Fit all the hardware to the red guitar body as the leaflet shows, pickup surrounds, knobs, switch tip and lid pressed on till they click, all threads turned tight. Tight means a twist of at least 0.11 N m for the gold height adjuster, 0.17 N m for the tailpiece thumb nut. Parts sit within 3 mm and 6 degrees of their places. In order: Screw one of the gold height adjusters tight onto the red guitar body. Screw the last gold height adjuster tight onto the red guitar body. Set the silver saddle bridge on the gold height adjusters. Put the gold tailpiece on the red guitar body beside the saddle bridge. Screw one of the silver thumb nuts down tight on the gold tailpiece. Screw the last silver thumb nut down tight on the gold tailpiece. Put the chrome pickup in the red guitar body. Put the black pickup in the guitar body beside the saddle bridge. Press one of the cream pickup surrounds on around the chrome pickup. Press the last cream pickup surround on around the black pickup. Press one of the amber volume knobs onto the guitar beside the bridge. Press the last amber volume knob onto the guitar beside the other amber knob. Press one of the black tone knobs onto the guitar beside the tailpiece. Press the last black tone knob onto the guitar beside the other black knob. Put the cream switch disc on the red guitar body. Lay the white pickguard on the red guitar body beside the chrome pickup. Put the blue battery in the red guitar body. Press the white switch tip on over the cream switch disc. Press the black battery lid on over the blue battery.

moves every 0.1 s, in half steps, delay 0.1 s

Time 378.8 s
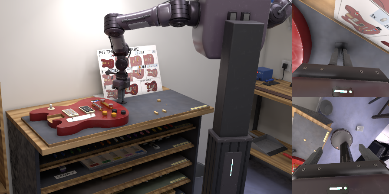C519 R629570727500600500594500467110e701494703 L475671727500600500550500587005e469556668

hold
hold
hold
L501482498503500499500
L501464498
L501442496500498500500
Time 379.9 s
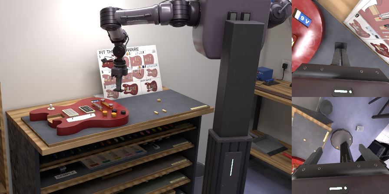C519 R629570727500600500594500467110e701494703 L469650723500600501525499597005e465547656

L448480460500448500500
L449490458500450500500
L447494457500450500500
L447498457499450502500
L447502457500450500500
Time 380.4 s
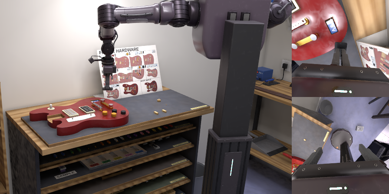C519 R629570727500600500594500467110e701494703 L454648711500600500476500597005e464544646

L448508460500450500500
L454524464500454500500
L464538468499462502500
L479538481501478503500
L493530493502492501500
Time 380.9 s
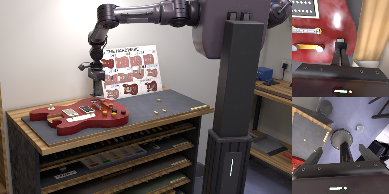C519 R629570727500600500594500467110e701494703 L442656703499600500442499581005e464544644

L501516498
hold
L504498498
hold
hold
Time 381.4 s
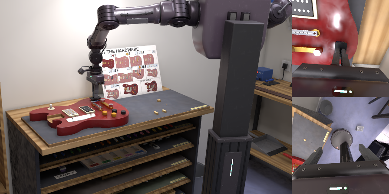C519 R629570727500600500594500467110e701494703 L442658703500600501441499581005e464545645

hold
L501498498
L501500498498500499500
L502504497
L501506498
L499508497
